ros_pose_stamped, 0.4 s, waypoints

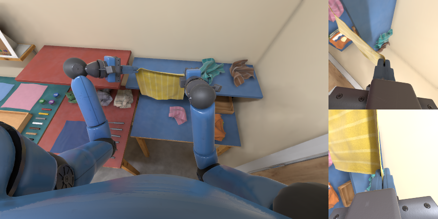R 549 -42 1316, 87 16 -47, 46 8 88, 6. L 551 189 1316, 52 -74 -42, 56 -7 82, 2. Base. Camera 98 7 1754, 51 6 -86, 11 -99 0
right_pose: {position: {x: 0.5489, y: -0.0424, z: 1.3157}, orientation: {x: 0.550, y: 0.657, z: 0.396, w: 0.331}}
right_gripper: {position: 0.0061}
left_pose: {position: {x: 0.5514, y: 0.1886, z: 1.3158}, orientation: {x: 0.731, y: 0.422, z: 0.048, w: 0.535}}
left_gripper: {position: 0.0019}
base: {forward: 0.0000, left: 0.0000, turn_left: 0.000}

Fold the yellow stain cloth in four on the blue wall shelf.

right_pose: {position: {x: 0.5488, y: -0.0426, z: 1.3158}, orientation: {x: 0.550, y: 0.657, z: 0.395, w: 0.331}}
right_gripper: {position: 0.0046}
left_pose: {position: {x: 0.5514, y: 0.1891, z: 1.3159}, orientation: {x: 0.730, y: 0.422, z: 0.049, w: 0.535}}
left_gripper: {position: 0.0000}
base: {forward: -0.0001, left: 0.0000, turn_left: 0.000}
